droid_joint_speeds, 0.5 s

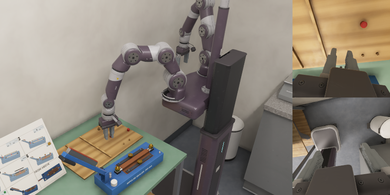R joints 20 17 -7 144 0 26 -20, 304 -279 252, 0 0 -100, 0 -100 0, 94. L joints 55 27 48 88 -2 18 -72, 261 475 79, -1 0 -100, -33 -95 0, 24. Torso joints 778. Base. Camera -689 1410 1127, 52 -68 -51, -78 -63 5

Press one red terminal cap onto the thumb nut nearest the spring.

[0.00, 0.00, 0.00, 0.00, 0.00, 0.00, 0.00, 0.00, -0.41, 0.03, 0.06, 0.03, 0.00, -0.12, 0.41, 0.75, 0.000, 0.000, 0.000, 0.000]
